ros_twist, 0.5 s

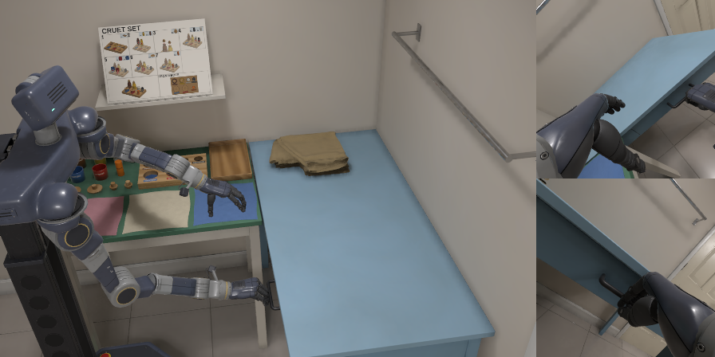R 583 -15 693, 59 0 -81, 81 0 59, 0, tips 15 41 124, 21 51 126, 4 46 124, -12 51 122, -28 53 109. L 488 186 932, 20 -3 -98, -96 17 -20, 96, tips 15 12 123, 21 -106 124, 4 -106 125, -13 -107 122, -28 -104 102. Base. Camera 481 -1352 2117, 8 82 -57, 99 -13 -4

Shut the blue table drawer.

right_twist: {linear: {x: 0.008, y: 0.000, z: 0.000}, angular: {x: 0.00, y: 0.01, z: -0.01}}
right_gripper: {position: 0.000}
right_thumb: {thumb_x: 0.000, thumb_y: -0.002, thumb_z: 0.000}
right_index: {index_x: 0.000, index_y: 0.000, index_z: 0.000}
right_middle: {middle_x: 0.000, middle_y: 0.000, middle_z: 0.000}
right_ring: {ring_x: 0.000, ring_y: 0.000, ring_z: 0.000}
right_little: {little_x: 0.000, little_y: 0.000, little_z: 0.000}
left_twist: {linear: {x: 0.000, y: 0.000, z: 0.000}, angular: {x: 0.00, y: 0.00, z: 0.00}}
left_gripper: {position: 0.096}
left_thumb: {thumb_x: 0.000, thumb_y: 0.000, thumb_z: 0.000}
left_index: {index_x: 0.000, index_y: 0.000, index_z: 0.000}
left_middle: {middle_x: 0.000, middle_y: 0.000, middle_z: 0.000}
left_ring: {ring_x: 0.000, ring_y: 0.000, ring_z: 0.000}
left_little: {little_x: 0.000, little_y: 0.000, little_z: 0.000}
cmd_vel: {linear: {x: 0.000, y: 0.000}, angular: {z: 0.000}}
